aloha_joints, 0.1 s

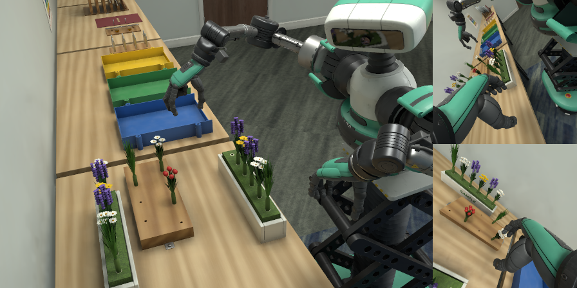R joints 117 58 -85 109 -102 80 -134, 546 -192 255, -1 -2 -100, 99 11 -2, 62, tips 15 9 124, 24 85 125, 6 85 125, -10 40 66, -22 39 59. L joints 114 106 -79 132 130 -84 -44, 308 288 230, 1 0 -100, -25 97 -1, 68, tips 15 -5 124, 21 -88 125, 4 -88 126, -13 -89 121, -27 -88 109. Torso joints 196. Base. Camera 679 899 807, -16 -83 -53, -97 22 -5
[1.993, 1.850, -1.376, 2.295, 2.274, -1.459, -0.776, 0.71, 0.015, -0.005, 0.124, 0.021, -0.088, 0.125, 0.004, -0.088, 0.126, -0.013, -0.089, 0.121, -0.027, -0.088, 0.109, 2.041, 1.010, -1.490, 1.904, -1.777, 1.389, -2.345, 0.64, 0.015, 0.009, 0.124, 0.024, 0.085, 0.125, 0.006, 0.085, 0.125, -0.010, 0.040, 0.066, -0.022, 0.039, 0.059, 0.196, 0.000, 0.000, 0.000]

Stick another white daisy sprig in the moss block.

[1.992, 1.849, -1.377, 2.294, 2.274, -1.459, -0.777, 0.71, 0.015, -0.005, 0.124, 0.021, -0.089, 0.125, 0.004, -0.089, 0.126, -0.013, -0.089, 0.121, -0.027, -0.088, 0.109, 1.960, 0.963, -1.506, 1.740, -1.791, 1.257, -2.521, 0.64, 0.015, 0.009, 0.124, 0.024, 0.085, 0.125, 0.006, 0.086, 0.125, -0.010, 0.040, 0.066, -0.021, 0.039, 0.060, 0.196, 0.000, 0.000, 0.000]
